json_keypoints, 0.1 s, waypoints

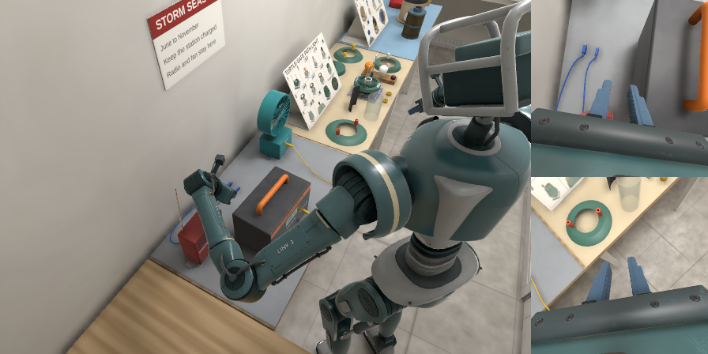R 481 -374 234, 57 4 -82, 7 -100 1, 26. L 422 414 190, 36 -48 -80, -86 -51 -8, 26. Base. Camera -282 587 1053, 62 -26 -74, -40 -92 -1
{"right": {"points": [412.2, -378.1, 331.8, 479.3, -350.7, 233.5, 482.8, -396.6, 233.8]}, "left": {"points": [378.5, 470.9, 286.2, 402.1, 401.9, 188.2, 441.3, 425.2, 191.9]}, "base": [0.0, 0.0, 0.000]}

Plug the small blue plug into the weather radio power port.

{"right": {"points": [411.3, -377.9, 332.6, 478.5, -350.6, 234.3, 481.8, -396.5, 234.6]}, "left": {"points": [470.1, 446.0, 217.2, 488.4, 375.1, 119.3, 527.9, 398.1, 120.8]}, "base": [0.0, -0.1, 0.000]}
